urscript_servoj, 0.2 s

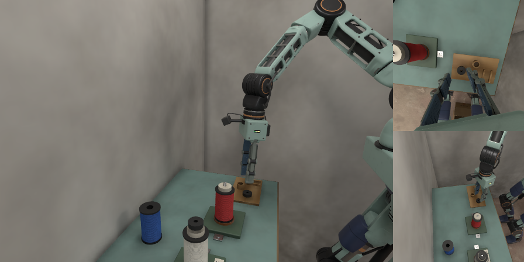R joints 40 47 61 119 122 -48 34, 460 66 99, 5 2 -100, 38 -92 0, 47. Torso joints 380. Camera 388 787 437, 31 -91 -27, -95 -32 0
servoj([0.6949, 0.8235, 1.0635, 2.0689, 2.1244, -0.8326, 0.5856])
rq_move(168)
set_torso([0.380])

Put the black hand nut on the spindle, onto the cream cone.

servoj([0.6662, 0.8755, 1.0166, 2.0338, 2.1154, -0.8640, 0.5572])
